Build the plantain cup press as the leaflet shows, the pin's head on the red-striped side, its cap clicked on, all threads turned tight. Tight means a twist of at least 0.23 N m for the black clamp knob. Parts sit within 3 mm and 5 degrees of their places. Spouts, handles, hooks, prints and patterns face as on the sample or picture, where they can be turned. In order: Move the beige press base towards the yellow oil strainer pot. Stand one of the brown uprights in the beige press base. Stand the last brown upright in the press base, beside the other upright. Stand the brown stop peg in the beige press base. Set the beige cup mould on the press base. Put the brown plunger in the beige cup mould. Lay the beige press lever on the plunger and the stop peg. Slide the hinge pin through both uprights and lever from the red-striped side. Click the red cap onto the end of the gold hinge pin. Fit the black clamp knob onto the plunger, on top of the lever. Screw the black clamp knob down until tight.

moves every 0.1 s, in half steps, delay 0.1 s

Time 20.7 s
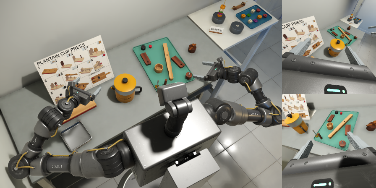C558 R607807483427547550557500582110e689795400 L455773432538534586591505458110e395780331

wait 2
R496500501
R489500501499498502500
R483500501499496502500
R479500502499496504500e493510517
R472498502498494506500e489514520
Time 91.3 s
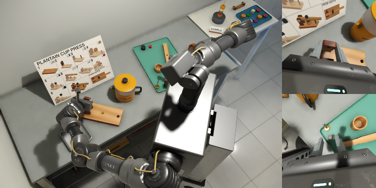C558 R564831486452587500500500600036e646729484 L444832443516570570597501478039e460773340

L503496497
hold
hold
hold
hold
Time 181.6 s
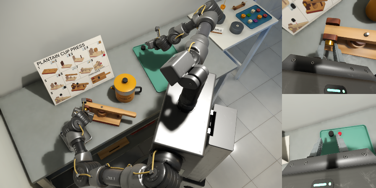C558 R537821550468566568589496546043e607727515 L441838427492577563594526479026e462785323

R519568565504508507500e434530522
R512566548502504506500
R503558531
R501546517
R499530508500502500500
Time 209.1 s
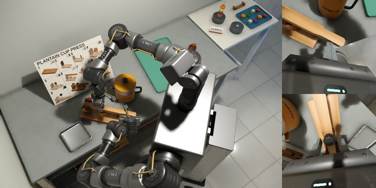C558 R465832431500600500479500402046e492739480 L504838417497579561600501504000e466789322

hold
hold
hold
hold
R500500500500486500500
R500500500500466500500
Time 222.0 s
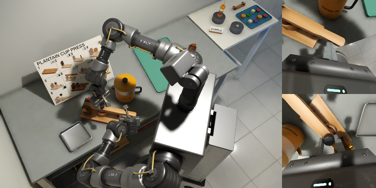C558 R465832431500600500435500424033e487723473 L505838417497579561600501504000e466789323

R500500500500500500490
R500500500500504500490
R500504500500516500500
R500506500500534500500
R500508500500566500500
R500508500500594500500
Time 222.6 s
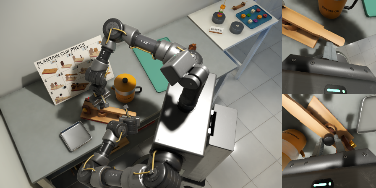C558 R465832431500600500423500436033e487723474 L505837417497579561600501504000e466789323

R500508500500608500500
R500508500500610500500
R500508500500610500500
R502508499500612500500
R502508499498612501500
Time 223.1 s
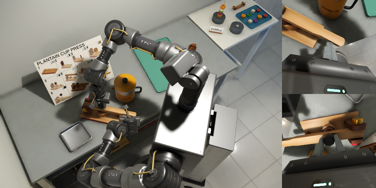C558 R465832431500600501403500525033e488729476 L505837417497579561600501504000e466789322

R500506500497610500500
R500506500497612500500e506520508
R500506500500612500500
R502506499500610500500
R502506499500610500500
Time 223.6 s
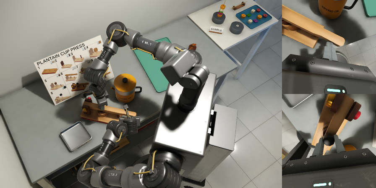C558 R465832431500600500467500594033e490734478 L505837417497579561600501504000e466789322

R500506500498612501500
R500506500497610500500
R500506500497612500500e500502500
R500506500500612500500
R500506497500610500500e500508497
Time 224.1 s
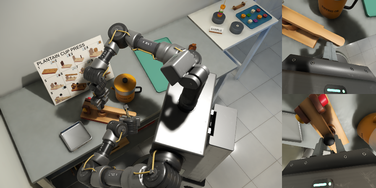C558 R465832432500600500560500580033e492738480 L505838417497579561600501504000e466789323

R499506498500610500500e500498500
R500506500500612500500
R500506500500612500500e503508503
R500506500500612500500e500500500
R500506500500612500500e500498500
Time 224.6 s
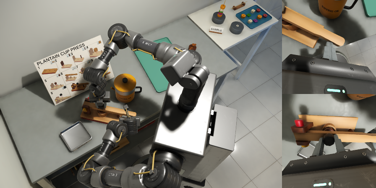C558 R465832431500600500600500494033e491738479 L505838417497579561600501504000e466790322

R500506500500610500500
R500506500500612500500e500502500
R500506500500612500500e500500500
R500506500500610500500
R500506500500610500500e505518503
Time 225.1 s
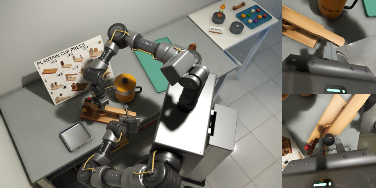C558 R465832431500600500551500414033e491738479 L505837417497579561600501504000e466789322

R501506502500606500500e501506502
R501506502500588500500e497496497
R501504502500566500513
R500502500500536500500
R500500500
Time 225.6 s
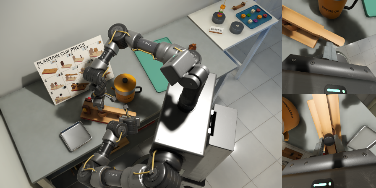C558 R465832431500600500478500403035e492739480 L505837417497579561600501504000e466789322

hold
R502498499
hold
hold
hold
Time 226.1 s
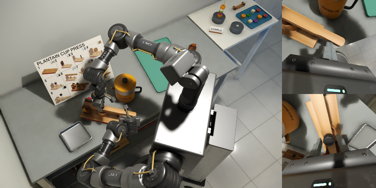C558 R465832431500600500476500403046e492739480 L505837417497579561600501504000e466789322

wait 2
R500500500500486500500
R500500500500466500500
R500500500500432500500e495482497
R500500500500402500500
R500498500500386500500
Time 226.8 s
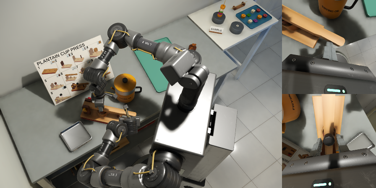C558 R465832431500600500510500400046e491738479 L505838417497579561600501504000e466789322

R502498499500384500500
R500500500500386500500e492478491
R501500502501384502500
R500500500500384500500
R502500499500382500500e494480492
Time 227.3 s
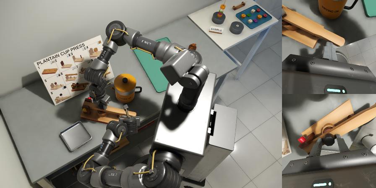C558 R465832431500600500590500457046e490732478 L505837417497579561600501504000e466789322

R500500500500384500500
R500500500500384500500e491474487
R500498500500384500500
R500498500500384500500
R502500499500384500500
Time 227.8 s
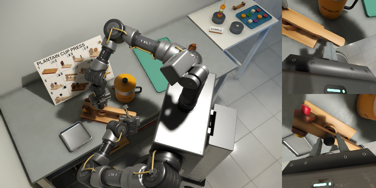C558 R465832431500600500583500556046e488726475 L505837417497579561600501504000e466789322

R500500500500382500500e497494500
R500500500500384500500
R500500500500384500500e501508502
R500500500500384500500
R500500500500382500500e500502503
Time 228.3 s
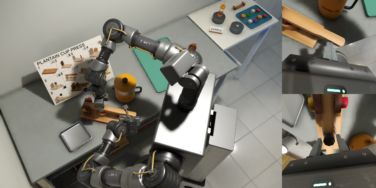C558 R465832431500600500494500600046e487725474 L505838417497579561600501504000e466790322

R500498500500384500500
R502500499500384500500e499498498
R500500500500384500500e501506504
R500500500500386500500
R500500500500384500500e500504503
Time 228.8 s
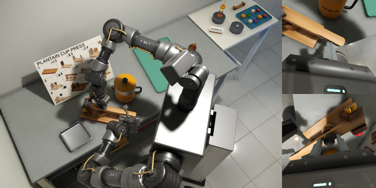C558 R465832431500600500411500545046e487725474 L505838417497579561600501504000e466790322

R500500500500384500500
R500500500500384500500
R500498500500388500500
R502500499500398500500
R500500500500416500500
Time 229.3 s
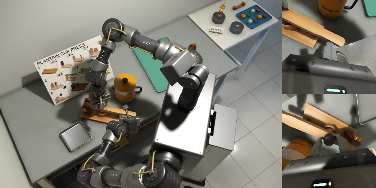C558 R465832431500600500415500448046e487723473 L505838417497579561600501504000e466789322

R500500500500452500500
R500500500500482500500
hold
R500500500500500500460
R500498500500500500460
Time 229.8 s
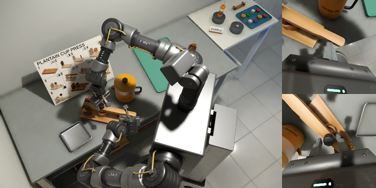C558 R465832431500600500434500425046e486721472 L505838417497579561600501504000e466789322

R500498500500500500460
R500500500500500500463
R500500500
hold
R500500500502504499500
R500504500502516499500
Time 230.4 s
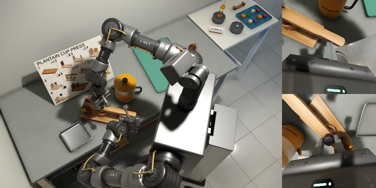C558 R465832431500600500434500425033e486721472 L505838417497579561600501504000e466789322

R500508500500534500500
R500508500500566500500
R500508500500594500500
R500508500500608500500
R500508500500610500500
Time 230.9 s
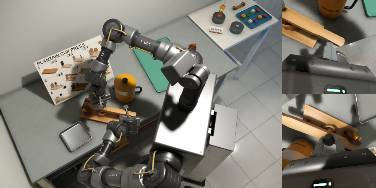C558 R465832431500600501405500468033e487724473 L505837417497579561600501504000e466789322

R501508502498610501500
R501508502498610501500e506526510
R500508500500610500500e505522506
R500508500499610498500e505524506 Le497500500
R502508499499610498500
